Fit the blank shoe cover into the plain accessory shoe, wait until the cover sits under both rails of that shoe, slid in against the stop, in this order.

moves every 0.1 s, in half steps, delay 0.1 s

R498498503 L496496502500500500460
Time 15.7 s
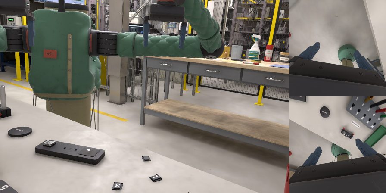C515 R401517428500600500401500484110e287516433 L517514451500600500401500484110e581513544

L494502487500500500460e495496485
L491512463500500500460e492482476
L485524435500498500460e486472460
L481534416500498500460e477482437
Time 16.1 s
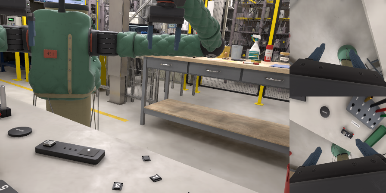C515 R401517429500600500401500484110e287516433 L516516446500600500401500484070e581511543

R497498501 L480540406498498499467
L481544401
L481544401498498499500
L480548403
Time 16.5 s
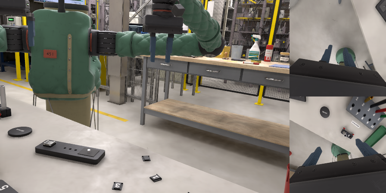C515 R401517428500600500401500484110e287516433 L513525426500600501402500483036e576509530

L479548405e461514422
L481552409498498499500
L481552409
L481556409498498499500
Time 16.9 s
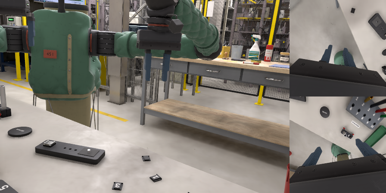C515 R401517428500600500401500484110e287516433 L510536406500600501402500481036e569512515

L482560411497498501500
L483564417
L484572422498498499500
L485578428
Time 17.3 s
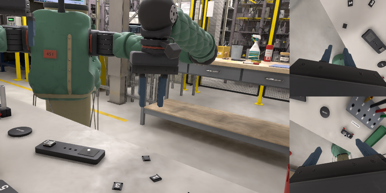C515 R401517428500600500401500484110e288516433 L507549388500600500402500480036e561516502

L487580439498498499500
L491574458
L494562477
L497544491497498501500
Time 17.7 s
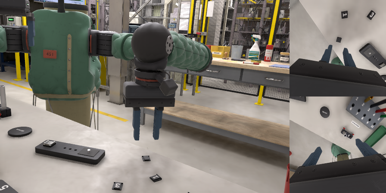C515 R401517428500600500401500484110e288516433 L505565376500600501402500479036e554522493

L498524499
hold
L497498501500500500500
L497496501
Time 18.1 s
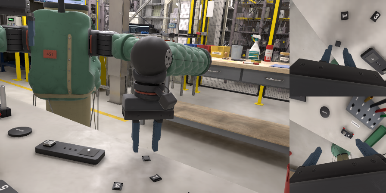C515 R401517428500600500401500484110e287515433 L505570375500600500402500478036e554525492

hold
hold
L498496503
L497494505
hold
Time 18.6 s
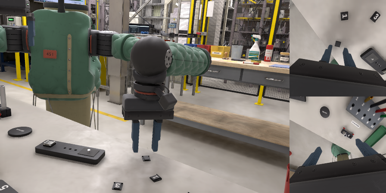C515 R401517428500600500401500484110e288516433 L505570375500600500402500478036e554525492

L498494503
hold
hold
L500508500500502500500
L503520499500504500494
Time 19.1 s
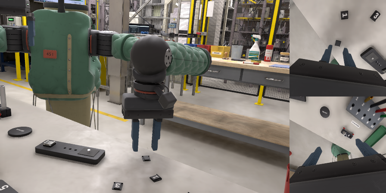C515 R401517428500600500401500484110e288516433 L504570376500600500402500478036e554525492

L503524499
L500516500e489506488
L499508502
hold
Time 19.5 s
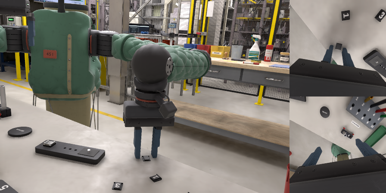C515 R401517428500600500401500484110e288516433 L505574375500600500402500480030e554527493

L498502503
L498502503501500498479
hold
hold
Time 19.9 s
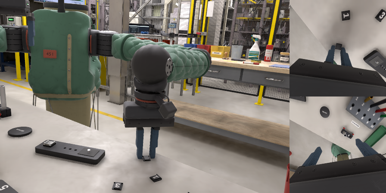C515 R401517428500600500401500484110e288515433 L505574375500600500402500480018e554526493

hold
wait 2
L492488504500502500500
L481476507500506500500
L462464511500512500500
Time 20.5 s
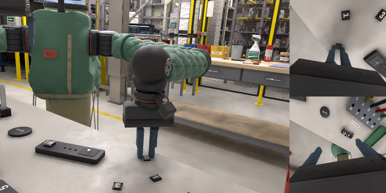C515 R401517428500600500401500484110e288516433 L505574375500600500402500481017e554526492

L441460516500516500500
L424464522500518500500
L413472524500518500500
L408480523500520500500
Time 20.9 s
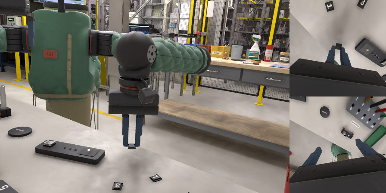C515 R401517428500600500401500484110e287515433 L494568378500600500400500491017e552524490

L408486523502520501500
L405490524503520499500
L405494524501520498500
L405496521500520500500
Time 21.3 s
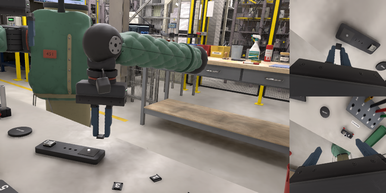C515 R401517428500600500401500484110e288515433 L475565382500600501400500505017e547523485

L405500521500520500500
L415506516500518500500
L430512512500516500500
L453514505502512501500
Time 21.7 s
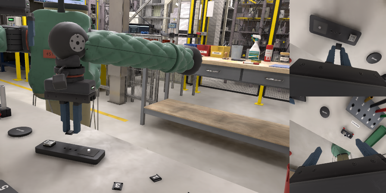C515 R401517428500600500401500484110e288515433 L457566386501600500402501519017e540524479

L471512500
L487506498499504502500
hold
hold
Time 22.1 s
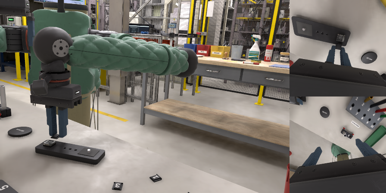C515 R400517428500600500401500484110e288515433 L449569386501600501403500525017e537526476

L500500500
L498504496500502500500
L496504495
L498500496
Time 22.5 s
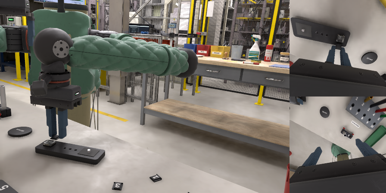C515 R400517428500600500401500484110e288515433 L449569385500600500403500526017e537526476

L498498499
L500500500
hold
L500498500
